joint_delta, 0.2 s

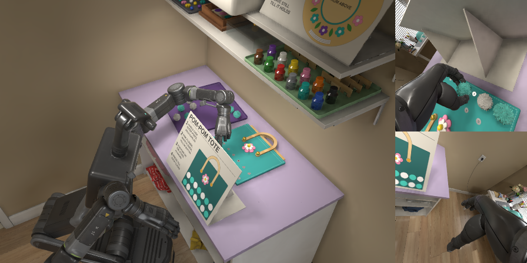R joints 58 111 17 124 118 -94 37, 320 -346 1044, 0 0 -100, 100 0 0, 96, tips 15 -12 123, 21 106 124, 4 106 125, -13 107 122, -28 104 102. L joints 114 55 -77 91 125 -87 -52, 516 224 891, 0 0 -100, 6 100 0, 28, tips 16 -26 124, 24 -69 125, 7 -69 125, -10 -43 56, -22 -42 51. Torso joints 103. Base. Camera 514 -955 2060, -6 73 -68, 100 6 -3

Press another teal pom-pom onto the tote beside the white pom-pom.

R499500500500500501500500 L500502501504498502501485t503469488i497516495m499516494r500500500l500500500 B500500500
